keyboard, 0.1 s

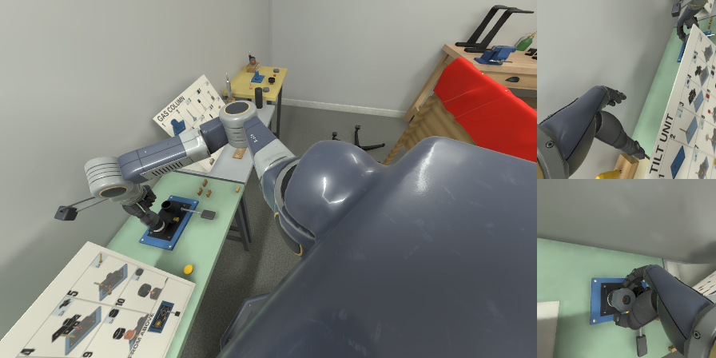R -378 510 267, 17 97 -18, -69 25 68, 56, tips 15 11 124, 24 82 126, 6 82 126, -10 41 65, -22 40 58. L -483 302 -177, 0 100 0, 61 0 -80, 96, tips 15 12 123, 21 -106 124, 4 -106 125, -13 -107 122, -28 -104 102. Base. Head -57 50. Camera 626, 0 77 64, 100 0 0

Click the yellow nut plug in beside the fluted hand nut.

R> d1 r4 e1 l1 x1
